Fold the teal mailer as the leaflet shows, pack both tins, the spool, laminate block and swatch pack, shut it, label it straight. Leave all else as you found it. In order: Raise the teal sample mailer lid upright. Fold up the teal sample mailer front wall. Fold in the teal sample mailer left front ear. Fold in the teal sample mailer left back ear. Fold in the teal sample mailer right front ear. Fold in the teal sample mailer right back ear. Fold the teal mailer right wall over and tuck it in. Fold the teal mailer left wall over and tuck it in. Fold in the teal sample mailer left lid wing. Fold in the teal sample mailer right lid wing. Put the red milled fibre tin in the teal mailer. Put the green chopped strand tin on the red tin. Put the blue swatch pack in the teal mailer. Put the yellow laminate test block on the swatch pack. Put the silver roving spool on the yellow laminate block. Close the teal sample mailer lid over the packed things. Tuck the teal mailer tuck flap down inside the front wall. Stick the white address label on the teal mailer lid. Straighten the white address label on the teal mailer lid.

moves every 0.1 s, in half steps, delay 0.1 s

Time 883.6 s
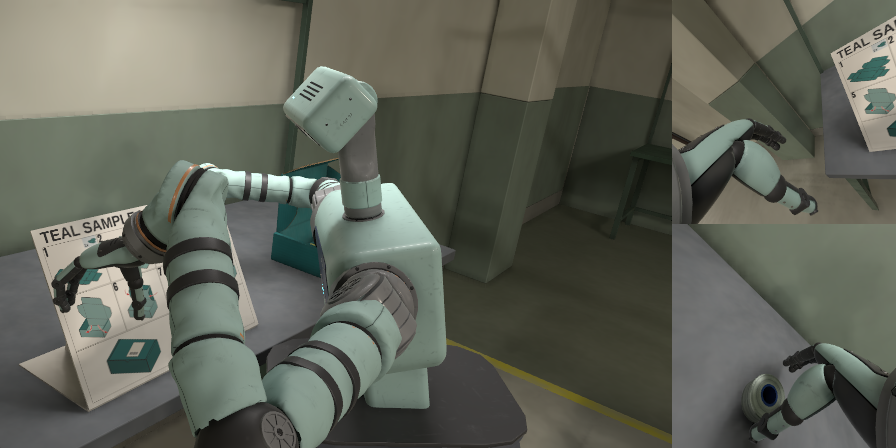C519 R418655638500600500428500569081t512493604i518586605m503587605e510612630 L439598432493599514600506501075t513505604i518417606m503417606e492595368

hold
hold
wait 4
R503512497t500508501i500496500m500495500
R504526495t500513501i500490500m500489500
R504526498t500513500i500489500m500489500
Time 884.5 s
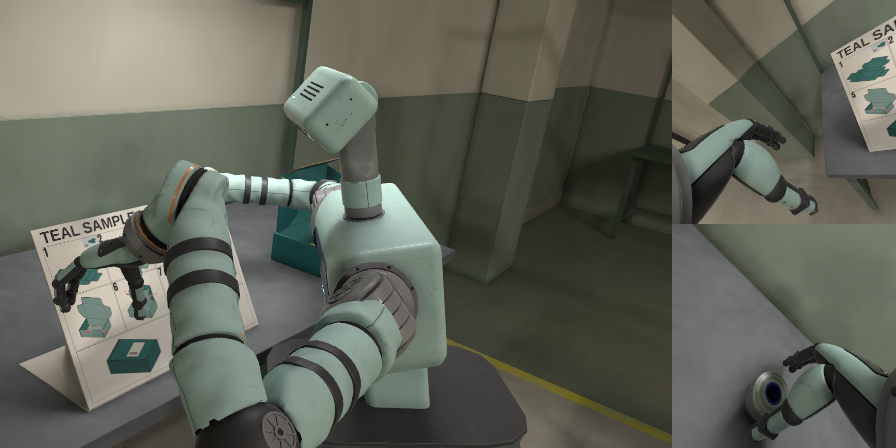C519 R418658638500600500428500569074t512497605i518583606m503584605e510613630 L439598432493599514600506501075t513505604i518417606m503417606e492595368

R503518500t500510500i500490500m500489500
Rt500509500i500489500m500488500
R501498498t500506500i500490500m500490500
Rt500507500i500499500m500500499
Rt501520498i500495500m500499499
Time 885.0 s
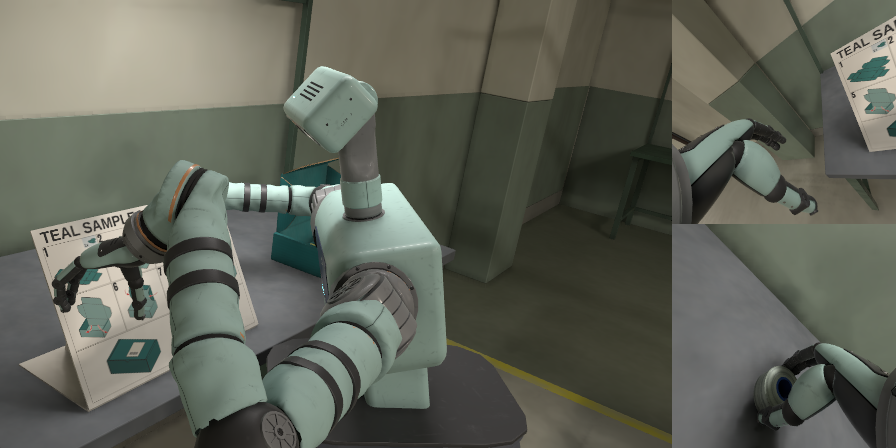C519 R418662637500600500428500569051t513506605i518570606m503570606e510615630 L439598432493599514600506501075t513505604i518417606m503417606e492595368

Rt502531494i500488499m501495499
Rt502530493i499483498m501490498
Rt502529493i499481497m501488498
R503486500i499480497m500487498
R503470500
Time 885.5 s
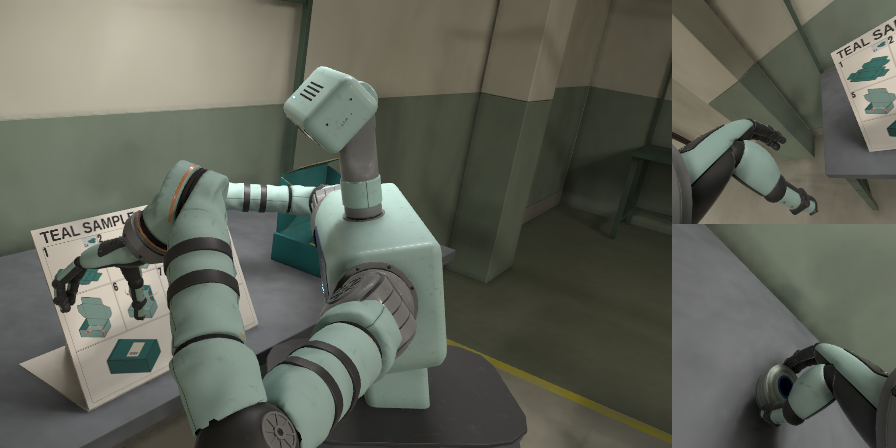C519 R418662637500600500428500569049t513511605i518572606m503573605e510614630 L439598432493599514600506501075t513505604i518417606m503417606e492595368

R501452498i499481497
R508442494500498500500e499478504
R536450473500484500500e530494502
R564462452500470500500
R576468444500464500500
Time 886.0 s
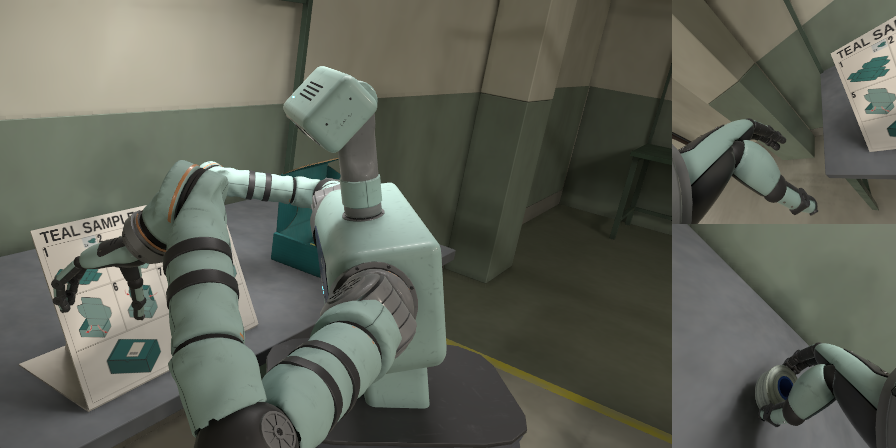C519 R423650634500600500422500563049t513510605i518571605m503573605e519612630 L438598432494599514600506501075t513505604i518417606m503417606e492595368

R579468441501462498500
R579470444500460497500
R580474450498460499500
R588478464498462499500
R596480482498462499500e589520460
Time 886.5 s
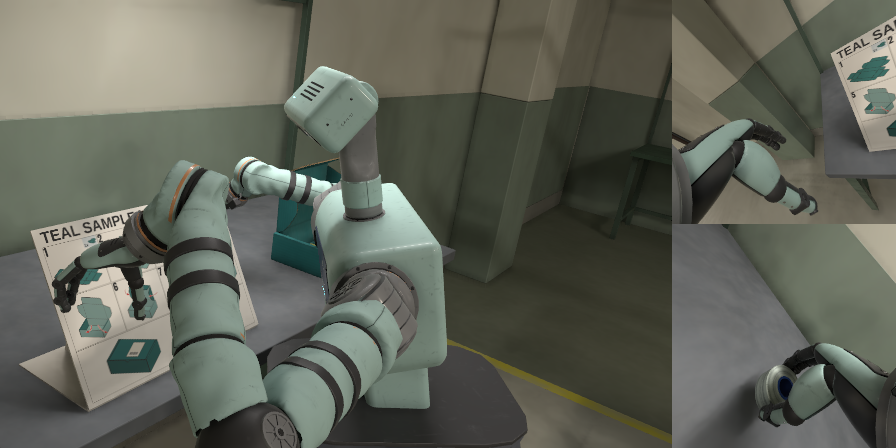C519 R445643619499600501405499531049t513510605i518571605m503572605e541615625 L438598432494599514600506501075t513505604i518417606m503417606e492595368

R598480489498462499500e587520453
R597482491500462497500e583508452
R599482492500460497500e575502448
R599482492498462499500
R598482499498470499500
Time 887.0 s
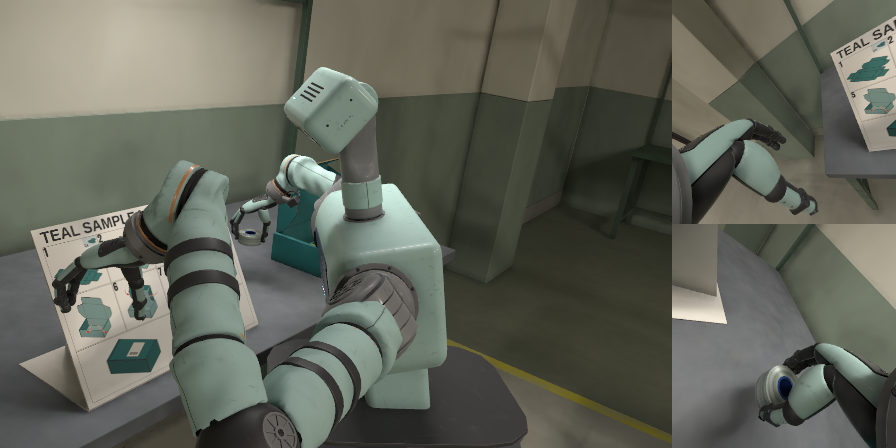C519 R471638617499600501400500495049t513510605i518571605m503572605e565619610 L439598432493599514600506501075t513505604i518417606m503417606e492595368

R600482509498480499500
R600482524498496499500e561488434
R600484540498512499500e554490433
R600484546498520499500e539498439
R596484547498522499500e526512448
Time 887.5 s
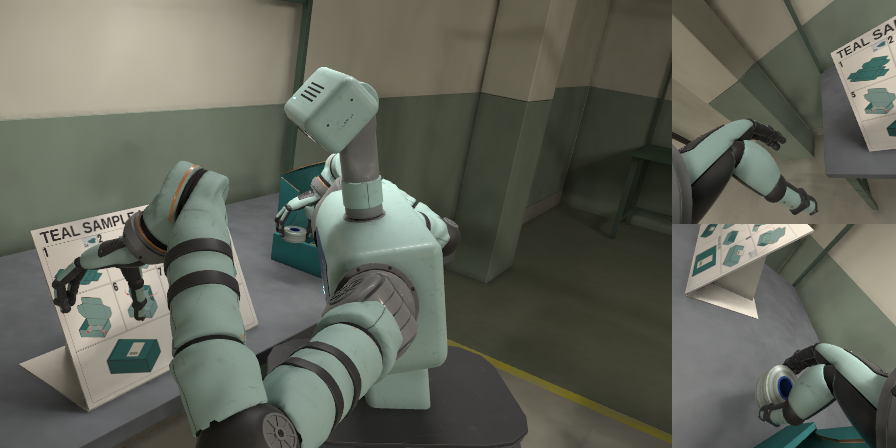C519 R498633623499600501401499490049t513510605i518571605m503572605e580617592 L439598432493599514600506501075t513505604i518417606m503417606e492595368

R576492556498526499500e512510471
R549500565500532497500
R529508574500536497500
R511510580500538500500
R484512581500538500500e474508543
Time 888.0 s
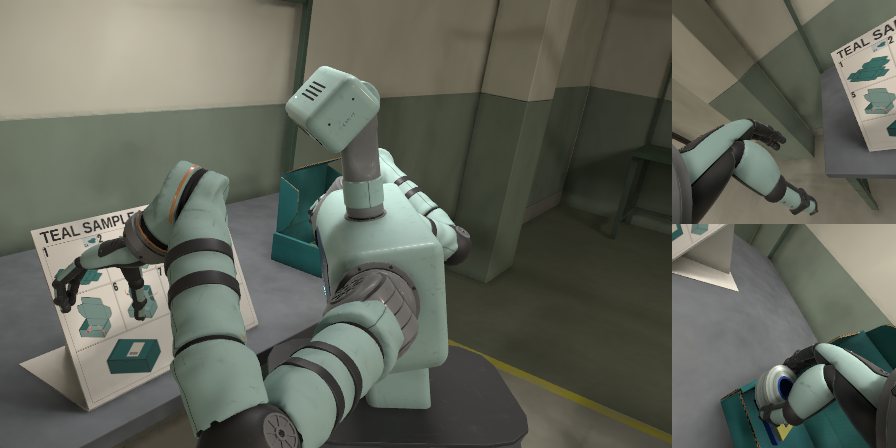C519 R513633640500600500402500518049t513510605i518571605m503572605e581619591 L439598432493599514600506501075t513505604i518417606m503417606e492595368

R464514577501534498500e463514550
R471508549503522500500
hold
hold
hold
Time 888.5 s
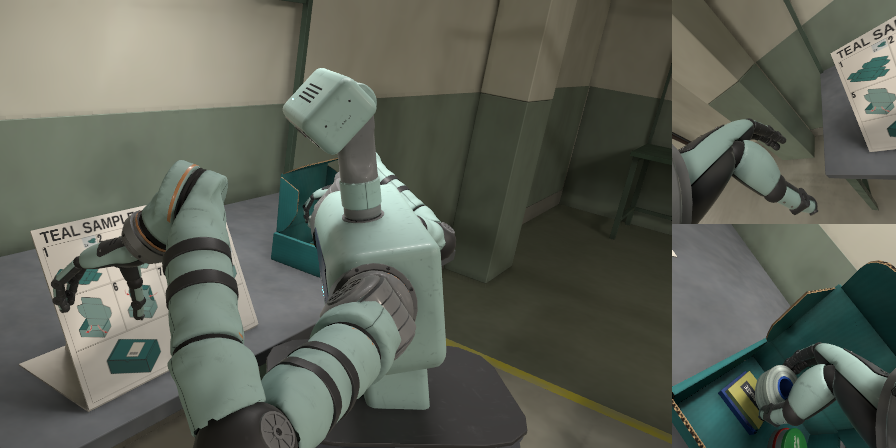C519 R507636653500600500407500537049t513510605i518571605m503572605e576620597 L438598432493599514600506501075t513505604i518417606m503417606e492595368

R503498500
hold
R495522503
R487560510
R487572510
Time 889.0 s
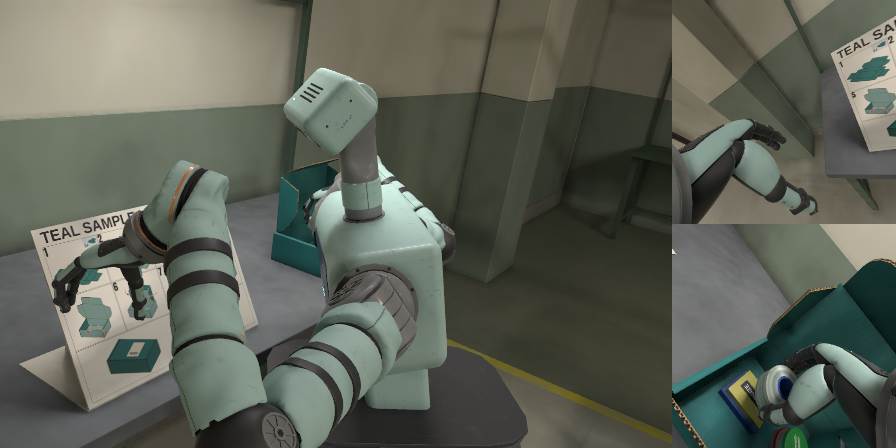C519 R506640653500600500407500537049t513510605i518571605m503572605e574625597 L439598432493599514600506501075t513505604i518417606m503417606e492595368

R493556505e479544490
R500534500e485528493
R503518497e492516494
R501508498e495510496
R503502500e497504500
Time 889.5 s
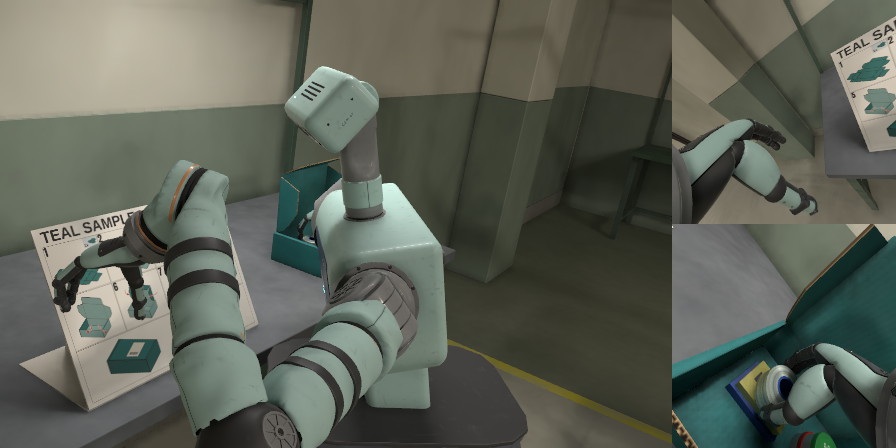C519 R505652654500600500407500537049t513510605i518571605m503572605e570633595 L439598432493599514600507501075t513505604i518417606m503417606e492595368

R503500500e500500500
Re499500502
hold
hold
Rt501515498i499491499m501494499
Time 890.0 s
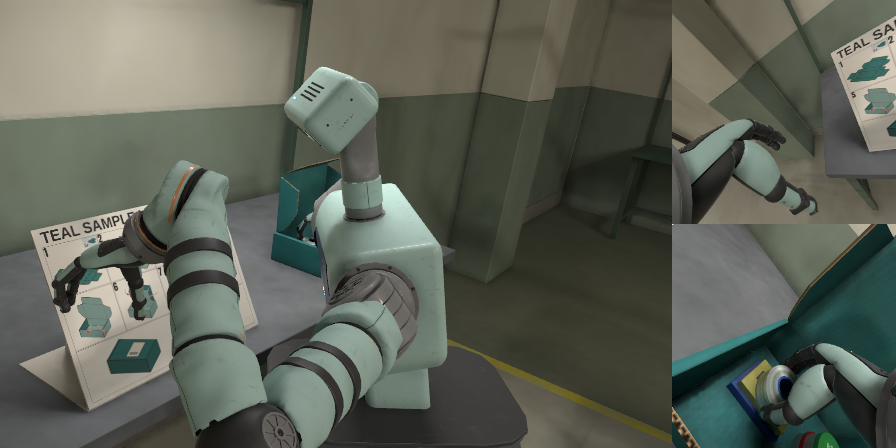C519 R505653654500600500407500537049t513510605i518571605m503572605e570633595 L439598432493599514600506501075t513505604i518417606m503417606e492595368

Rt500501500i500499500m500499500
Rt500499500i500501500m500501500
Rt500499500i500502500m500502500
Rt500499500i500502500m500502500
Rt500498500i500503500m500503500
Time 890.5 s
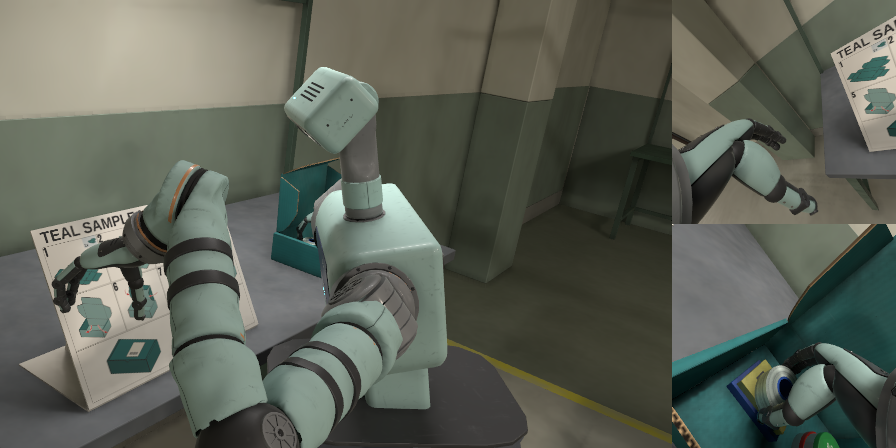C519 R505653654500600500407500537054t513507605i518574605m503575605e570633595 L439598432493599514600506501075t513505604i518417606m503417606e492595368

Rt500490499i500508500m500508500
Rt500489499i500509500m500510500
Rt500492500i500505500m501506500
Rm501501500
Rm500498500
Rm500498500
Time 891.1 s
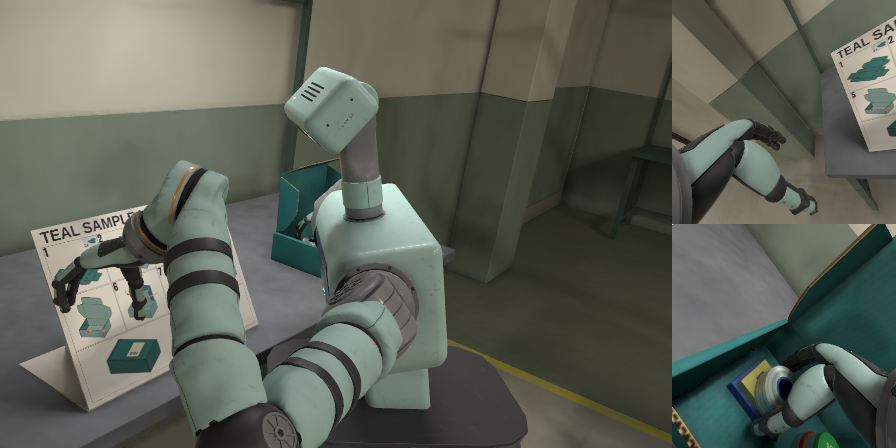C519 R505653654500600500407500537073t512497605i518582605m503582605e570633595 L439598432493599514600506501075t513505604i518417606m503417606e492595368

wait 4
R501500498
hold
hold
hold
R502474501t500494499i500505500m500506500
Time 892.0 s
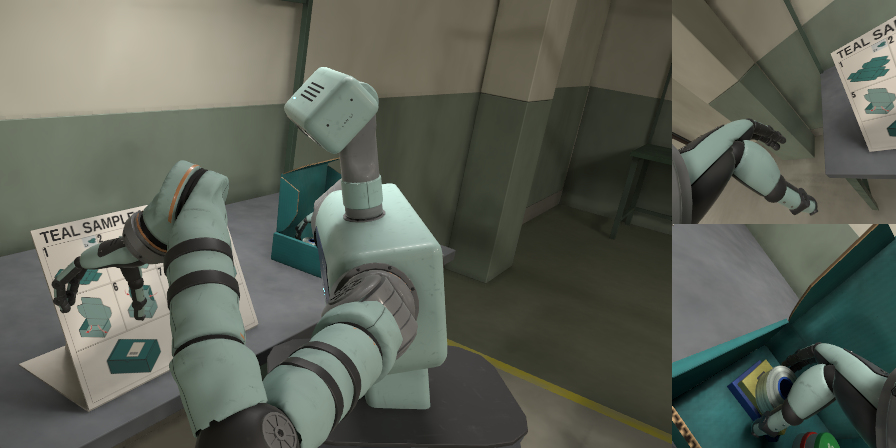C519 R505653654500600501407500537073t512497605i518582605m503582605e570633594 L439598432493599514600506501075t513505604i518417606m503417606e492595368

R504448498
R524430484500496500500i500504499
R546422468500490500500e540448484
R560428454499478502500e543454471
R564444449499472502500i500503499m500501500e540456463
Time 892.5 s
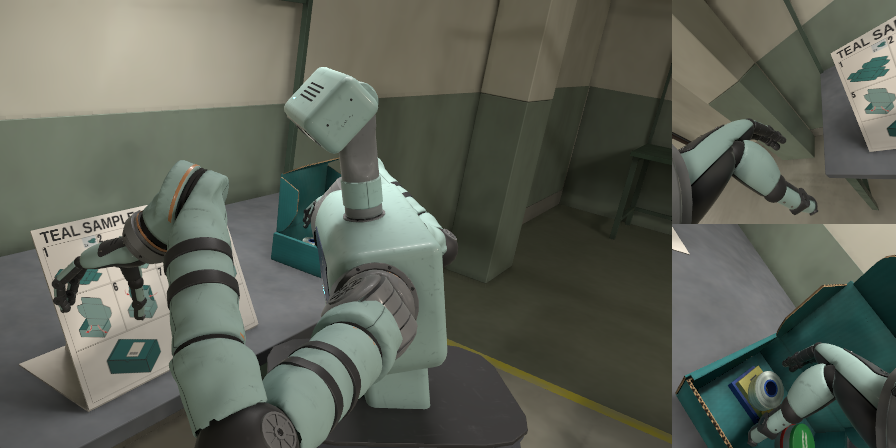C519 R513636648500600501404500529081t512491604i518584606m503588606e579620592 L439598432493599514600506501075t513505604i518417606m503417606e492595368

R541468467500480500500e525474474
R515488489
R503498500497498500500
hold
hold
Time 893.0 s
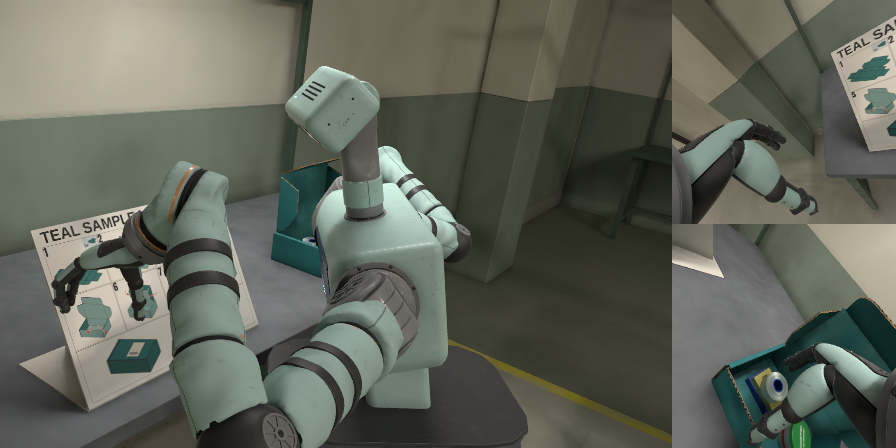C519 R518632644500600500402500520081t512491604i518586605m503588606e582617589 L438598432494599514600506501075t513505604i518417606m503417606e492595368

hold
B498496496
B494490489
B489484482
B485477474
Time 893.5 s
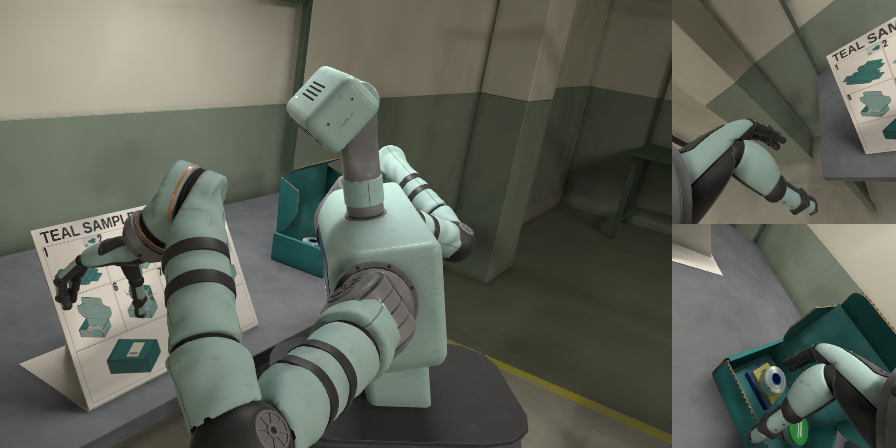C519 R524631648500600501403500523081t512491604i518586605m503588606e587617592 L438599439494599515600506498075t513505604i518417606m503417606e490595374

B481470467
B477464461
B474459455
B470455449
B467452444
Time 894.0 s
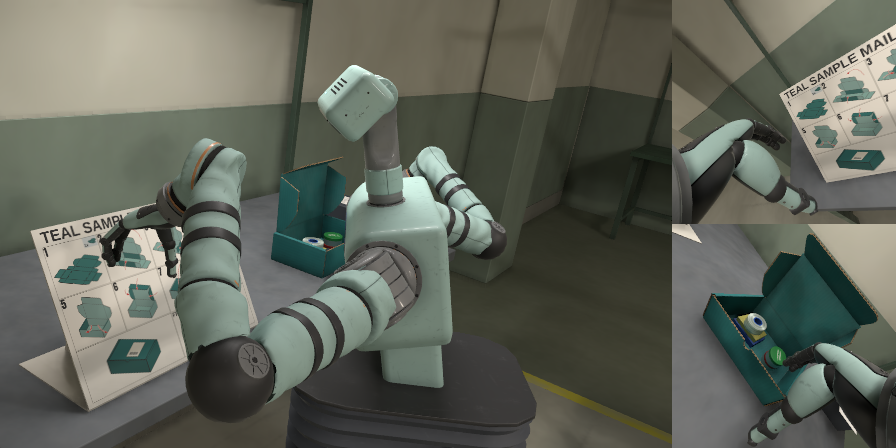C519 R560632671500600500408500539081t512491604i518586605m503588606e613617605 L442598478496599515598506482075t513505604i518417606m503417606e483595405

B465448440
B463445438
B461443436
B460443435
B461443435
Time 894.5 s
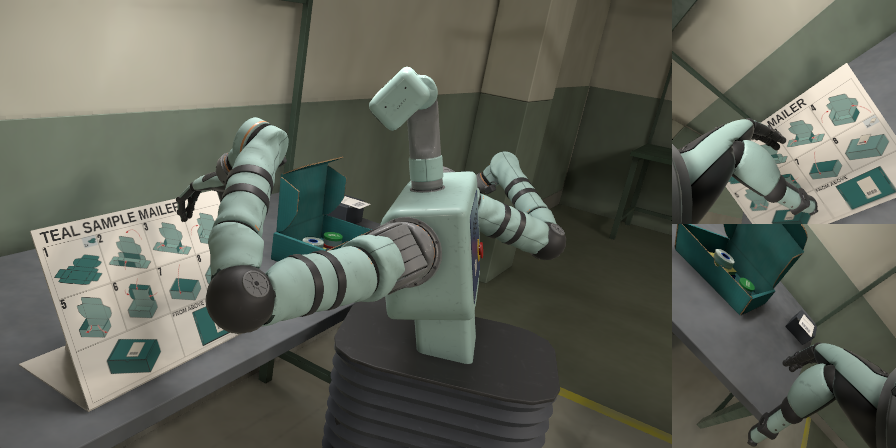C519 R620632693500600500420500560081t512491604i518586605m503588606e656617616 L459598534500599515591506459075t513505604i518417606m503417606e481595453

B461443436
B462445437
B464447439
B467450444
B469454448
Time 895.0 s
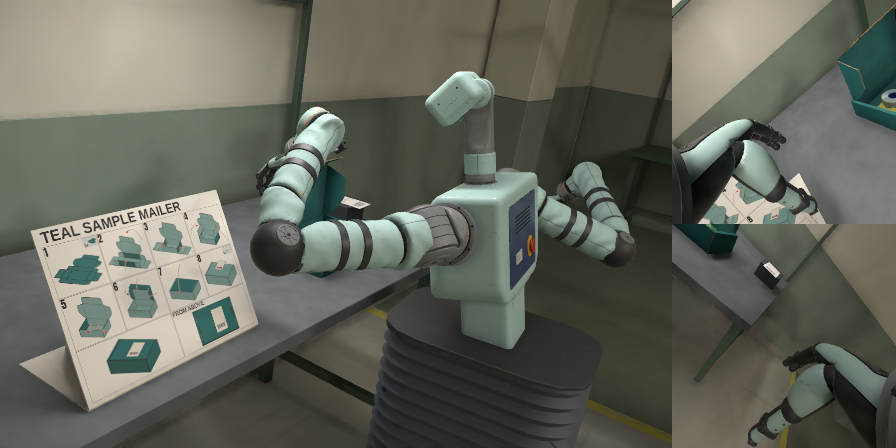C519 R683632700500600500436500577081t512491604i518586605m503588606e699617617 L489598583503599515579506439075t513505604i518417606m503417606e491595499

B472458453
B476464459
B480469465
B484475472
B488481479
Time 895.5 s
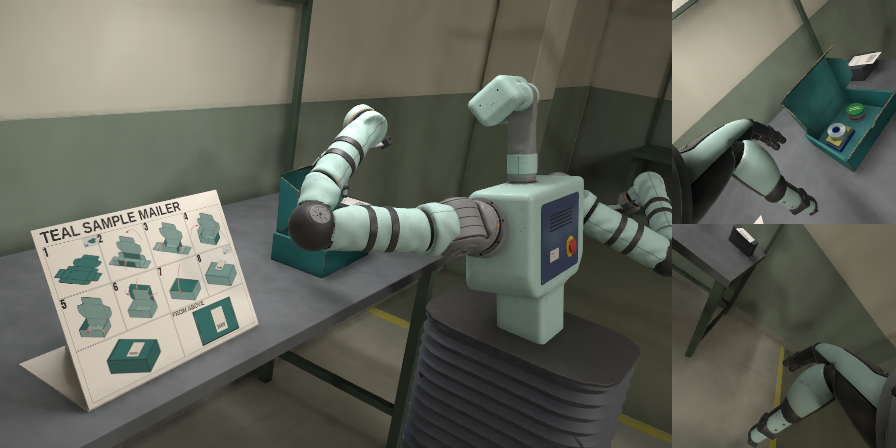C519 R723632696500600500448500585081t512491604i518586605m503588606e726617612 L514598610506599514569507428075t513505604i518417606m503417606e503595527

B492488487
B497495494
hold
hold
hold
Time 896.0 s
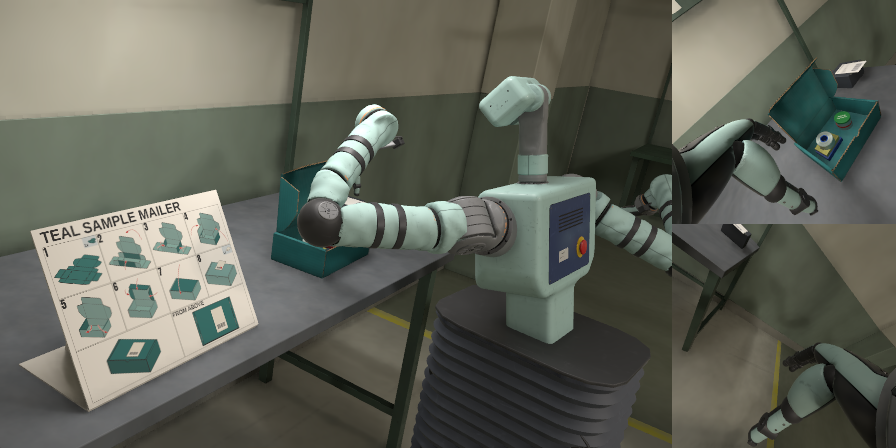C519 R728632695500600500450500587081t512491604i518586605m503588606e730617611 L517598614506599514567506426075t513505604i518417606m503417606e505595531

hold
hold
hold
hold
hold
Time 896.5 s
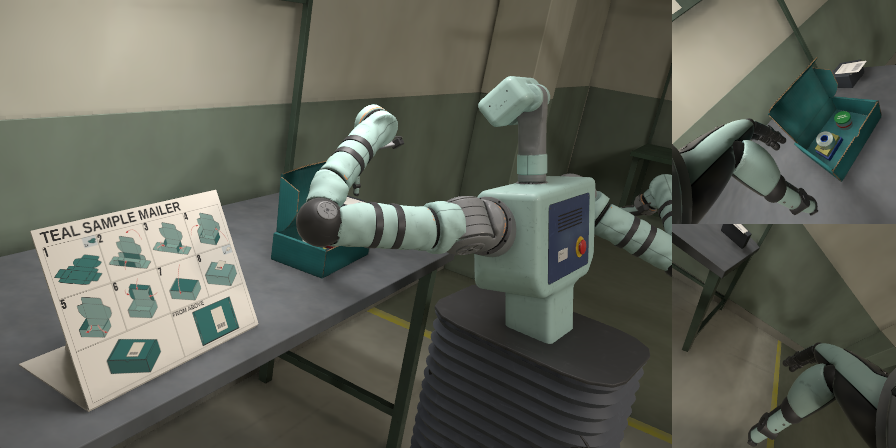C519 R728632695500600500450500587081t512491604i518586605m503588606e730617611 L517598614506599514567506426075t513505604i518417606m503417606e505595531

R461514515500496503500t500499500i500503499m500501500 L493504499500502500500t500505499i500495499m500495500
R423532532500492503500 L486510501500504500500t500506499i500494499m500493500
R411536540500490503500i500503499e497540534 L483512504500506500500
R410536539499490504500e496542541 L480514504500506500500
R411536537500492506500e493542549 L482514503500506500500
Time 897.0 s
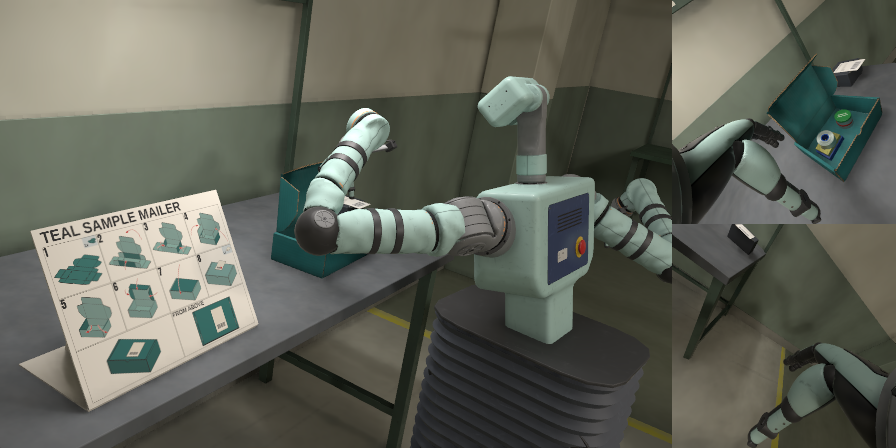C519 R710640703498600500445499583081t512490603i518589604m503589606e729624618 L513601615507599514564506424081t513510603i518411604m503411606e505601532

R412534536502492504500e490542552 L483512501499506502500
R411536537502490504500e488542558 L482512503499506502500
R410534539502490504500e485540561 L482512503500506500500
R411536537500492506500e481542560 L482514503500504500500
R411536537500492506500e477540564 L482514503500504500500
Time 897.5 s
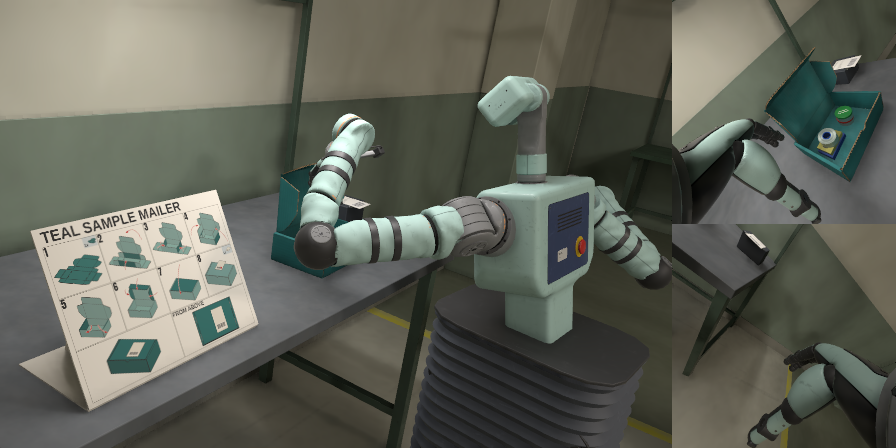C519 R684651714494600499438497578081t512490603i518589604m503589606e726636634 L508606616508599513560506420081t513511603i518411604m503410606e506609534

R411536537502490504500e470542566 L483514504500506500500
R409532536502490504500e464542567 L482512503499506502500
R404510529500496503500e468528572 L482514503499506502500
R401488521e475512579 L482514503500506500500
R399478517e474502586 L483512501500504500500
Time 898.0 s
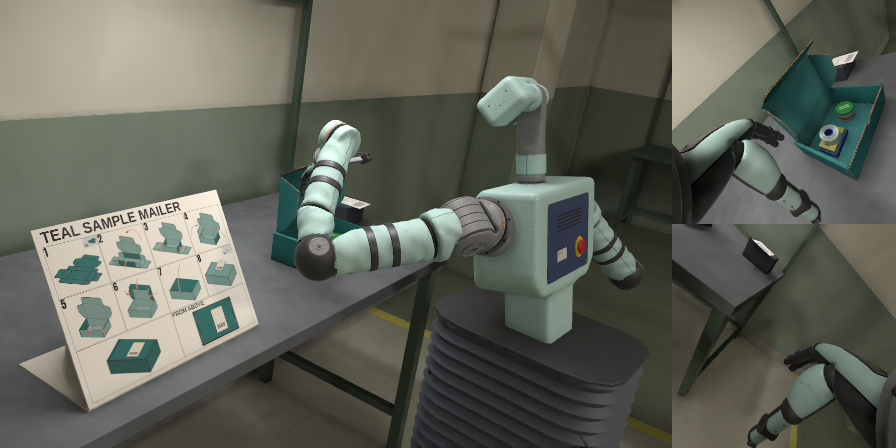C519 R658656723492600499434495575081t512490603i518589604m503589606e718643654 L502610617509599512555505417081t513511603i518411604m503410606e507615536

R398478515502502501500e468498591 L483514501500504500500
R398476515e461494593 L482512503500506500500
R399476517e452492593 L482512503500506500500
R399476517499502502500e442488593 L482514503499506502500
R401476515e435486589 L482514503499506502500
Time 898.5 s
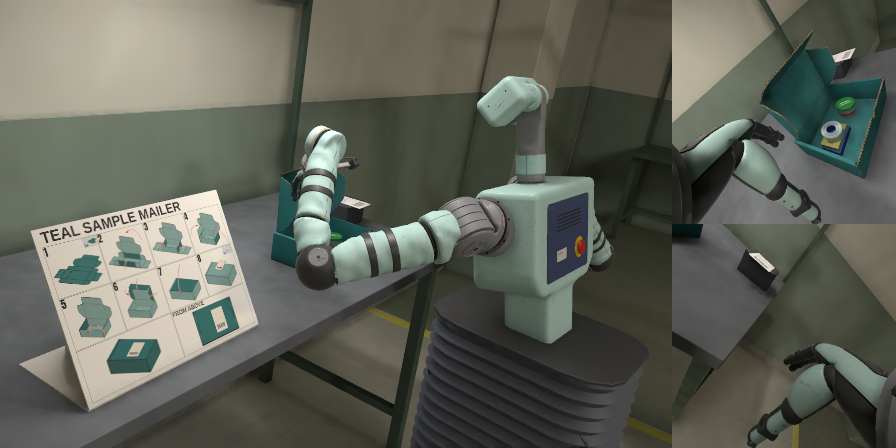C519 R629651728492600499435496576081t512490603i518589604m503589606e707641679 L497615618510599511551504414081t513511603i518411604m503410606e508621538

R404468508502502501500e434480583 L483512501500506500500
R410456497502500501500e436470579 L483512501500504500500
R421438485500496503500e439456574 L482512503500504500500
R430424475500492503500e443444570 L482512503500506500500
R434420470499492502500e440436565 L483512501500506500500
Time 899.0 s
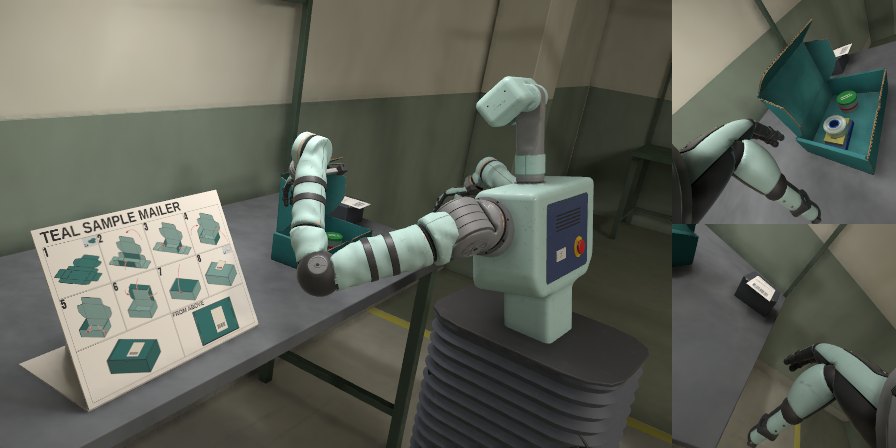C519 R605638726492600500433495574081t512490603i518589604m503589606e690630701 L492619620511599509546504411081t513511603i518411604m503410606e509625541

R434418470499492502500e434432559 L483514501500506500500
R434418470500492500500e426432553 L482514503500506500500
R432420469500492500500e423436545 L482514503500504500500
R432418469499492502500e419438536 L482512503499504502500
R433418467499492502500e413442528 L482512503499506502500
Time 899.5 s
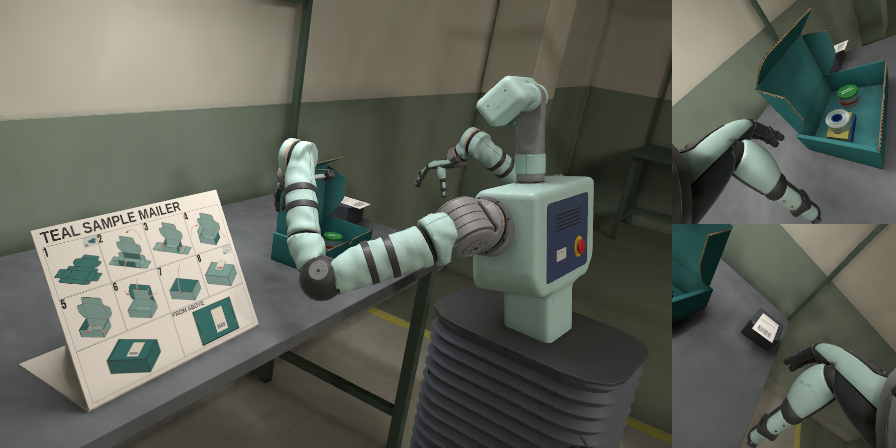C519 R586617718492600499428495570081t512490603i518589604m503589606e670611715 L486624621511599508541503409081t513511603i518411604m503410606e510628544

R433418467499492502500e409446520 L482512503500506500500
R433418467499492502500e412448511 L482512503500506500500
R432424466500492503500e412454504 L485512503
R427436462500492506500e410464497 L485512503500504500500
R421458454500492506500e407482489 L482512503500506500500
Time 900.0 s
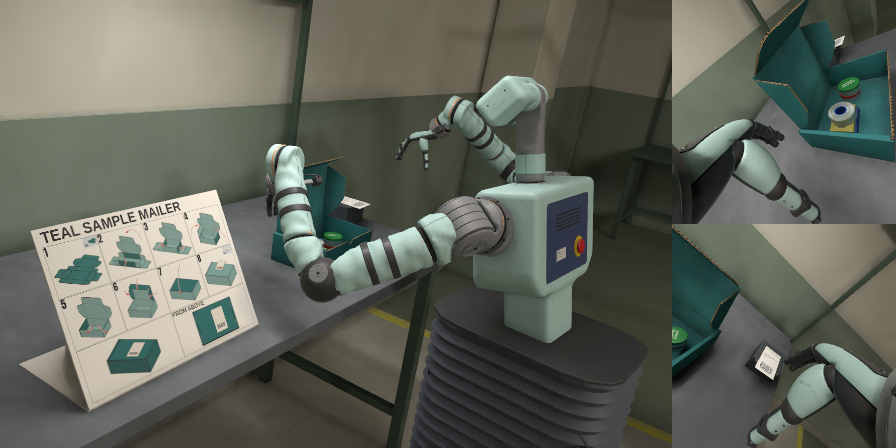C519 R567597709491600498424494565081t512490603i518589604m503589606e646596717 L481628622512599507536502407081t513511603i518411604m503410606e511631547

R416478444501490508500e408500482 L482512503499506502500
R414488440501490511500e409510475 L483514504499506502500
R414490440502492510500e411512469 L483514504500506500500
R414490440502492510500e412510462 L483510504500506500500
R414490440501492511500e416512457 L485510503
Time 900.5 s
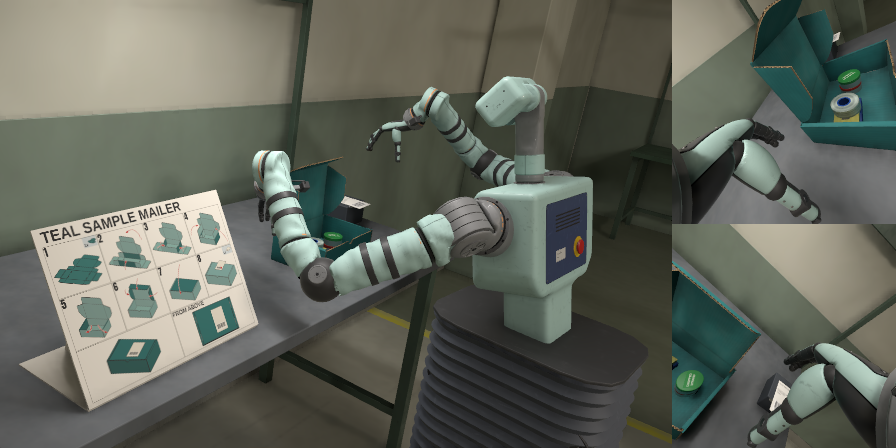C519 R542593694485599499420488558081t512490603i518589604m503589606e622595710 L475633623513599506531502405081t513511603i518411604m503410606e511632551

R413490442501490511500 L485512503499504502500
R413490442502490510500 L483512504499506502500
R414492440501492511500 L483512504500506500500
R415494449501492511500 L483512504500506500500
R414506487497494503500 L483512504500506500500
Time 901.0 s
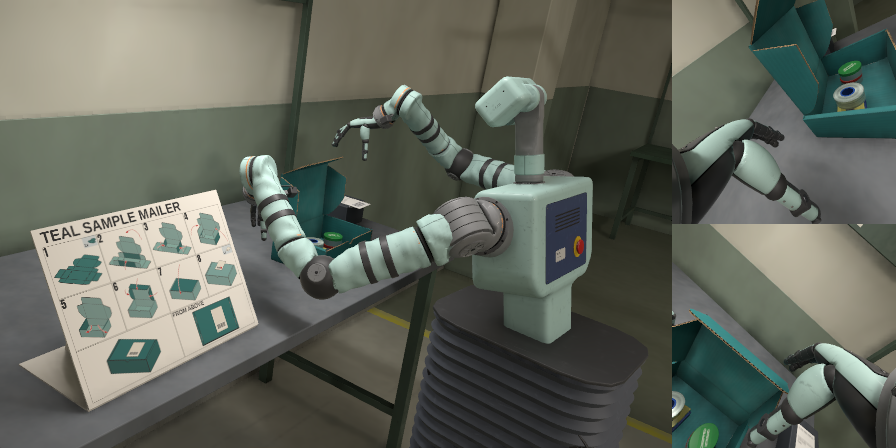C519 R517591678477597499416481551081t512490603i518589604m503589606e602594696 L470637624514599504525501403081t513511603i518411604m503410606e511632555

R417524527495498493500 L485512505499504502500
R441554536492500491500 L485512505499504502500
R468576525491500489500 L485512505500506500500
R491570511494500492500 L483512504500506500500
R508552499 L485510503499504502500
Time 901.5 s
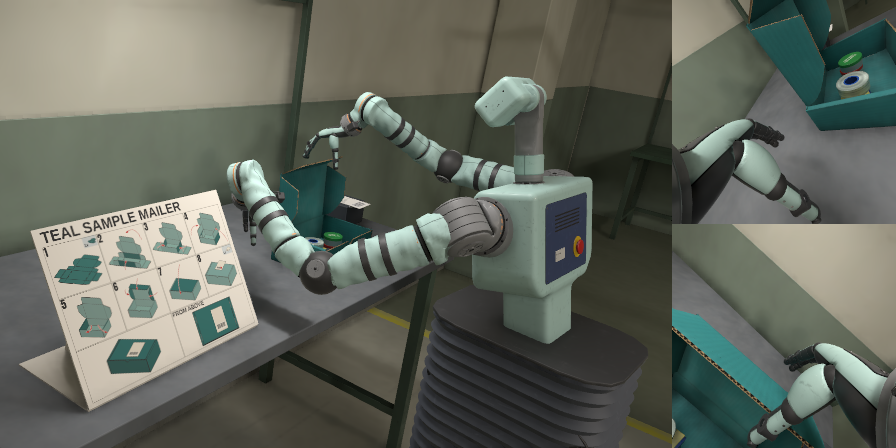C519 R503605684487599492415493551081t512490603i518589604m503589606e595596688 L464642626514599503520500402081t513511603i518411604m503410606e511631559

R511526496500500500500 L493502502
R507506498t501500500
hold
R503498500
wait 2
R506498502 L504496501
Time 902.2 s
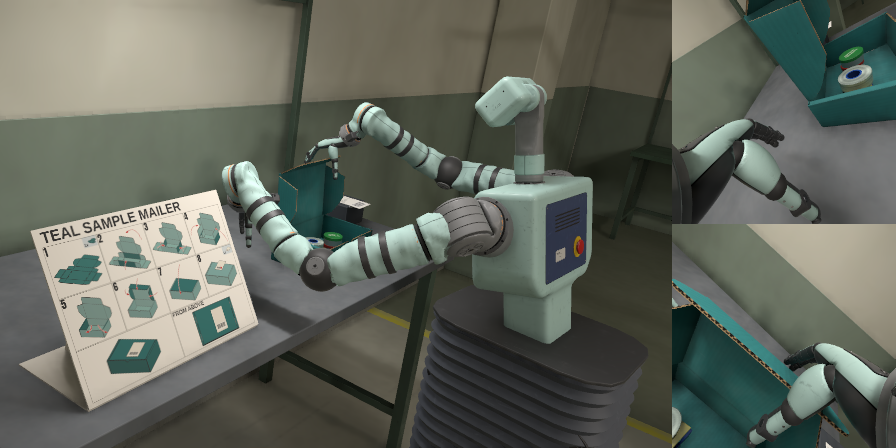C519 R504609683487599492415493551081t513489603i518589604m503589606e596599689 L463643626514599503520500402081t513511603i518411604m503410606e510630560

hold
Rt499500500
R504496501
hold
hold
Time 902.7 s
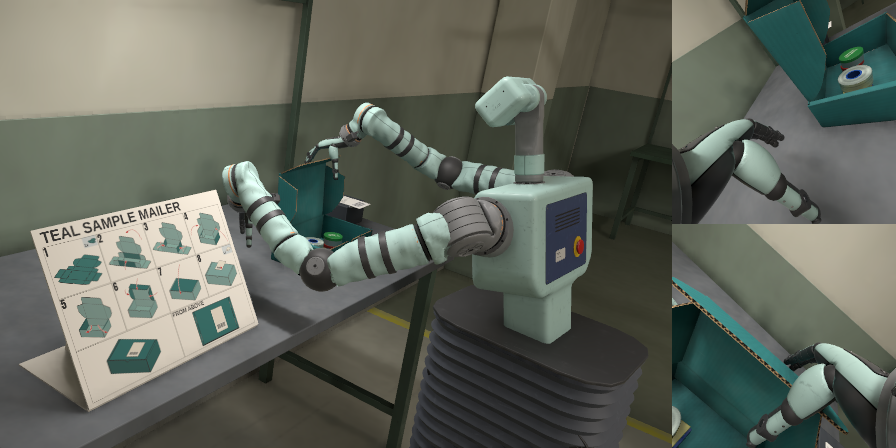C519 R504609683487599492415493551081t513489603i518589604m503589606e596599690 L463643626514599503520500402081t513511603i518411604m503410606e510630560

R508496496
R529494485498500499500
R549494473497500497500
R553496472
R549498473
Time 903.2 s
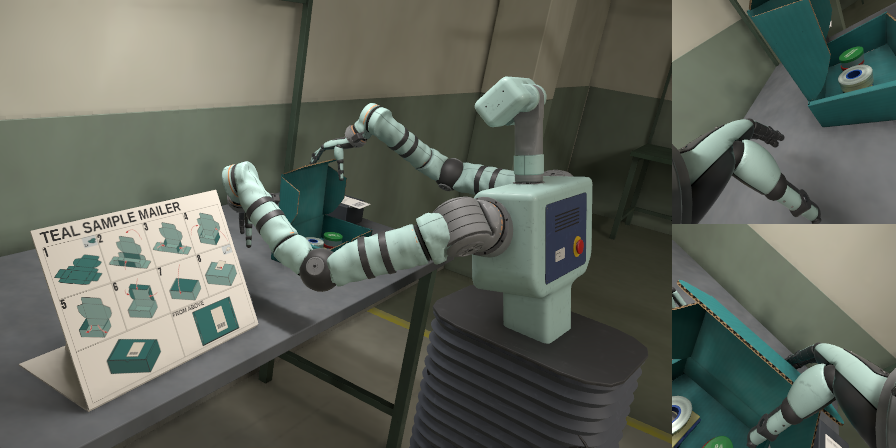C519 R511609679487599491415494552081t512489603i518589604m503589606e600602693 L463643626514599503520500402081t513511603i518411604m503410606e510630560

R547504472498500496500
R547506472497500495500
R531504482
hold
Ri500498501
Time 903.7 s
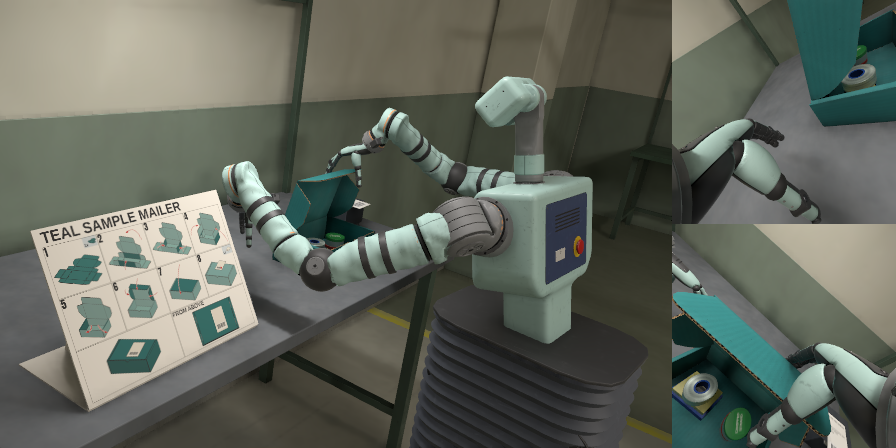C519 R521610674489599490415496552081t512489603i518590604m503590605e603604696 L463643626514599503520500402081t513511603i518411604m503410606e510630560

R503498500 L503496500
R504498501 L506492500
R502496510496498499500 L521478494500502500500
R503494521491494498500 L536466486e502502486
R510496535490484499500 L541460482500500500500e501502480
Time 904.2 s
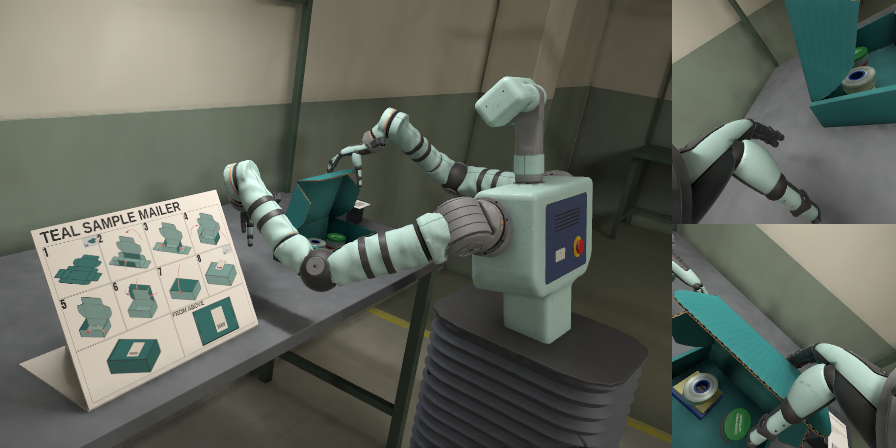C519 R520610675490599488414498551081t512489603i518590604m503589606e604604697 L466640625514599502519500402081t513511603i518411604m503410606e511631558

R516500545490474502500i499498501 L543458484e498496477
R520504548490470505500 L543460487501502498500e498496477
R519506545489470507500 L543464489505502497500
R515510541491470508500 L542472494510504495500
R515512539491470511500 L540476500515508495500
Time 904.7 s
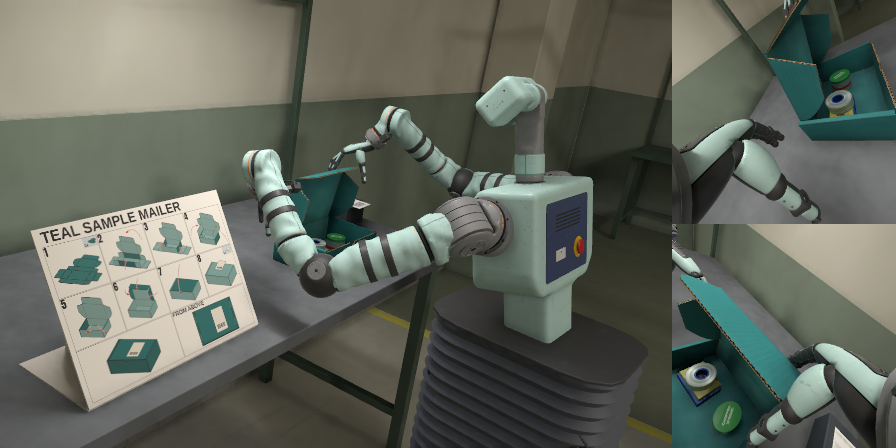C519 R524611686492597476404499528081t512489603i517588605m503589606e612611701 L477631622514599505518503402081t513511603i518411604m503410606e511631550

R514514536492472512500 L540480502519508493500
R513514532494472513500 L540480502519508493500
R509514526494470513500i501501500 L540482502516508493500
R506514521494472513500 L537482503515508495500
R505508512496484507500 L524488502510504495500
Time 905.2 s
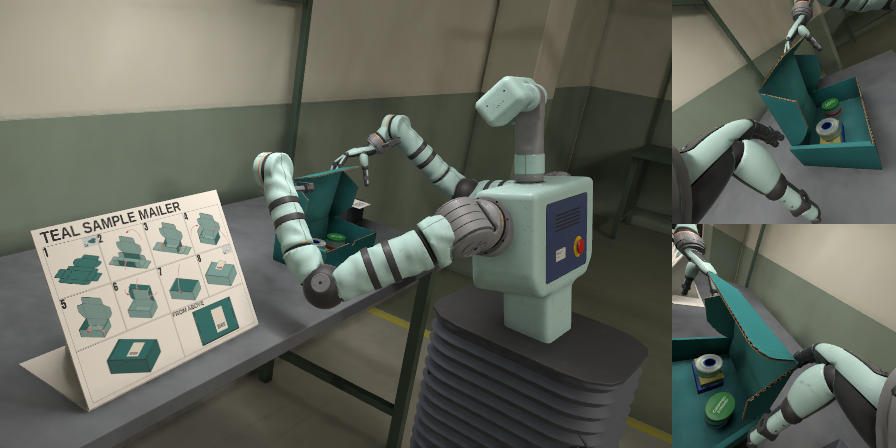C519 R526616695489594467401488500081t512489603i518588605m503589606e615617702 L487626623520596520512518402081t513511603i518411604m503410606e514636548

R505500504i500501500
hold
hold
hold
R505488488502514494500 L513496509e504508514
